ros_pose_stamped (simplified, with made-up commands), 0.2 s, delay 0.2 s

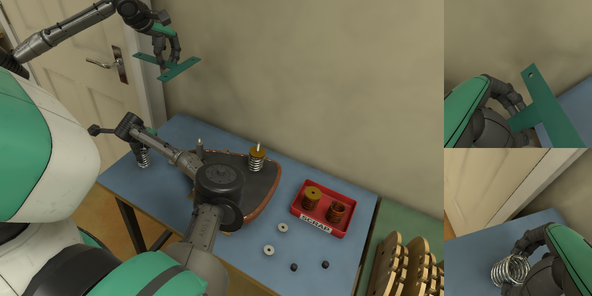R 474 251 848, -1 0 -100, 84 55 -1, 39, tips 15 18 124, 24 72 125, 7 71 126, -10 40 66, -21 39 59. L 622 228 1117, 0 0 -100, -100 0 0, 24, tips 15 -28 124, 24 -67 125, 6 -67 125, -10 -43 56, -22 -42 51. Base. Camera 36 -315 1514, 63 37 -69, 53 -85 2
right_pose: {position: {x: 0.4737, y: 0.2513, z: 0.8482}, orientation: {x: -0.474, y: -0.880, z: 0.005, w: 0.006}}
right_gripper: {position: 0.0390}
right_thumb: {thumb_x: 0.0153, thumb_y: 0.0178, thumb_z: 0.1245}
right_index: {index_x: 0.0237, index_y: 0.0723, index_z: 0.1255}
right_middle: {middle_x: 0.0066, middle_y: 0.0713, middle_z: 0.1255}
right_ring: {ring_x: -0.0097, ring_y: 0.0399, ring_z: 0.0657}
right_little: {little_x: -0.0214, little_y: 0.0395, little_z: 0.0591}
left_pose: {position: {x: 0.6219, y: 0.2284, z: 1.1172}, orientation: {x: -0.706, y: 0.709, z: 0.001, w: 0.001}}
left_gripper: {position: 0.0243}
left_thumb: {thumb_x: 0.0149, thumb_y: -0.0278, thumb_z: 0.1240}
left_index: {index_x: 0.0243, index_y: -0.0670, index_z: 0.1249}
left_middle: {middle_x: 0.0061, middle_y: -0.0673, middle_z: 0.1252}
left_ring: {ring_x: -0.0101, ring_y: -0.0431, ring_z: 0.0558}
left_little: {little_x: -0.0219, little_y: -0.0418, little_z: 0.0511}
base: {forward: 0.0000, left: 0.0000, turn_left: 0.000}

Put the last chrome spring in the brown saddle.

right_pose: {position: {x: 0.4738, y: 0.2514, z: 0.8522}, orientation: {x: -0.474, y: -0.880, z: 0.005, w: 0.005}}
right_gripper: {position: 0.0213}
right_thumb: {thumb_x: 0.0163, thumb_y: 0.0398, thumb_z: 0.1195}
right_index: {index_x: 0.0227, index_y: 0.0603, index_z: 0.1230}
right_middle: {middle_x: 0.0060, middle_y: 0.0606, middle_z: 0.1226}
right_ring: {ring_x: -0.0097, ring_y: 0.0399, ring_z: 0.0605}
right_little: {little_x: -0.0204, little_y: 0.0405, little_z: 0.0555}
left_pose: {position: {x: 0.6214, y: 0.2283, z: 1.1187}, orientation: {x: -0.706, y: 0.708, z: 0.001, w: 0.002}}
left_gripper: {position: 0.0098}
left_thumb: {thumb_x: 0.0170, thumb_y: -0.0529, thumb_z: 0.1149}
left_index: {index_x: 0.0228, index_y: -0.0549, index_z: 0.1210}
left_middle: {middle_x: 0.0056, middle_y: -0.0545, middle_z: 0.1197}
left_ring: {ring_x: -0.0102, ring_y: -0.0434, ring_z: 0.0555}
left_little: {little_x: -0.0213, little_y: -0.0410, little_z: 0.0517}
base: {forward: -0.0001, left: -0.0001, turn_left: 0.000}
